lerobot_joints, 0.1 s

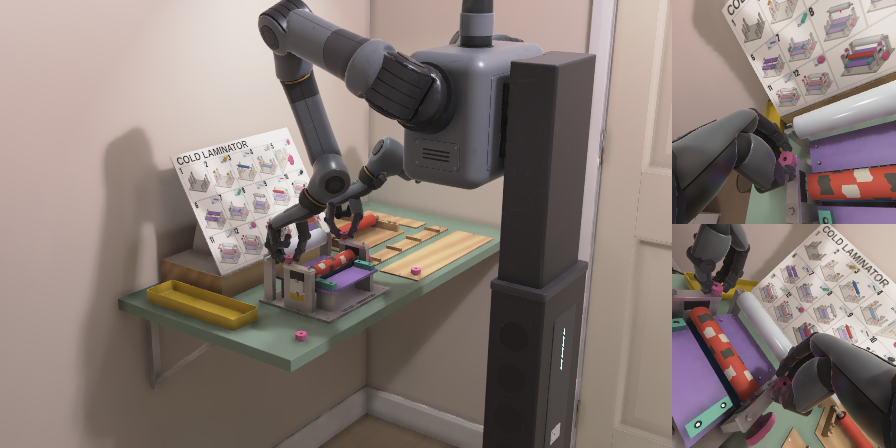R joints 78 66 -126 125 -3 -41 110, 442 -120 124, 0 0 -100, 92 38 0, 15, tips 17 32 123, 25 62 124, 6 63 124, -13 40 62. L joints 113 20 -135 109 -121 52 -30, 446 87 125, 0 0 -100, -92 -39 0, 16, tips 16 -30 123, 25 -63 124, 6 -61 124, -13 -40 63. Torso joints 760. Base. Camera -740 1518 799, 56 -77 -31, -80 -59 0
{"right_j1.pos": 77.8, "right_j2.pos": 66.4, "right_j3.pos": -126.4, "right_j4.pos": 125.1, "right_j5.pos": -3.0, "right_j6.pos": -41.0, "right_j7.pos": 109.7, "right_grip.pos": 15, "right_thumb_x.pos": 17.1, "right_thumb_y.pos": 31.6, "right_thumb_z.pos": 122.9, "right_index_x.pos": 24.9, "right_index_y.pos": 61.9, "right_index_z.pos": 123.5, "right_middle_x.pos": 5.6, "right_middle_y.pos": 63.5, "right_middle_z.pos": 124.1, "right_ring_x.pos": -13.2, "right_ring_y.pos": 40.4, "right_ring_z.pos": 62.3, "left_j1.pos": 112.6, "left_j2.pos": 19.7, "left_j3.pos": -134.8, "left_j4.pos": 109.1, "left_j5.pos": -121.1, "left_j6.pos": 52.5, "left_j7.pos": -29.9, "left_grip.pos": 16, "left_thumb_x.pos": 15.6, "left_thumb_y.pos": -30.1, "left_thumb_z.pos": 122.8, "left_index_x.pos": 25.0, "left_index_y.pos": -63.1, "left_index_z.pos": 124.4, "left_middle_x.pos": 5.6, "left_middle_y.pos": -61.3, "left_middle_z.pos": 123.6, "left_ring_x.pos": -13.2, "left_ring_y.pos": -40.4, "left_ring_z.pos": 63.5, "t1.pos": 760.5, "forward.pos": 0.0, "left.pos": 0.0, "turn_left.pos": 0.0}

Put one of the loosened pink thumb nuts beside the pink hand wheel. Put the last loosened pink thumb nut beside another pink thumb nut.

{"right_j1.pos": 76.5, "right_j2.pos": 67.6, "right_j3.pos": -124.9, "right_j4.pos": 124.8, "right_j5.pos": -2.9, "right_j6.pos": -38.9, "right_j7.pos": 106.6, "right_grip.pos": 0, "right_thumb_x.pos": 20.6, "right_thumb_y.pos": 64.5, "right_thumb_z.pos": 107.9, "right_index_x.pos": 23.9, "right_index_y.pos": 46.8, "right_index_z.pos": 118.0, "right_middle_x.pos": 5.6, "right_middle_y.pos": 45.9, "right_middle_z.pos": 116.1, "right_ring_x.pos": -13.2, "right_ring_y.pos": 40.3, "right_ring_z.pos": 59.7, "left_j1.pos": 112.4, "left_j2.pos": 19.6, "left_j3.pos": -134.4, "left_j4.pos": 108.2, "left_j5.pos": -119.3, "left_j6.pos": 53.1, "left_j7.pos": -30.0, "left_grip.pos": 1, "left_thumb_x.pos": 20.6, "left_thumb_y.pos": -57.2, "left_thumb_z.pos": 112.3, "left_index_x.pos": 23.6, "left_index_y.pos": -45.5, "left_index_z.pos": 118.1, "left_middle_x.pos": 5.6, "left_middle_y.pos": -48.8, "left_middle_z.pos": 118.1, "left_ring_x.pos": -13.2, "left_ring_y.pos": -40.5, "left_ring_z.pos": 61.4, "t1.pos": 760.5, "forward.pos": 0.0, "left.pos": 0.0, "turn_left.pos": 0.0}
